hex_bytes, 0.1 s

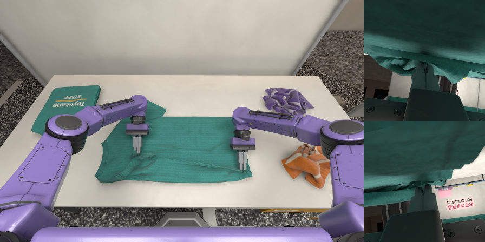R 258 664 236, -1 54 -84, 100 0 -1, 5. L -200 661 308, -1 55 -84, 100 0 -1, 4. Base. Head 0 54. Camera 1475, 0 81 58, 100 0 0

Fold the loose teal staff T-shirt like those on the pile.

7D87F97F7800800800F027BD8047F2800800800FFF800800800800800
